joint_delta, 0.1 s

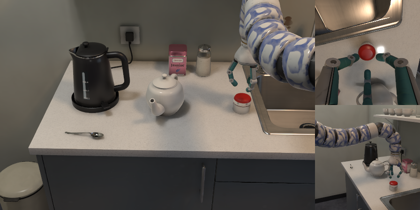R joints 71 10 -29 17 -50 -35 -143, 629 -591 1025, 0 0 -100, -4 100 0, 46, tips 0 -31 146, 27 16 146, -27 16 146. Torso joints 880. Camera -9 420 1713, 61 -56 -56, -68 -73 -1

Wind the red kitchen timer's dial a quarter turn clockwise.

R511500508490521511515500t500500500i501501500m500500500
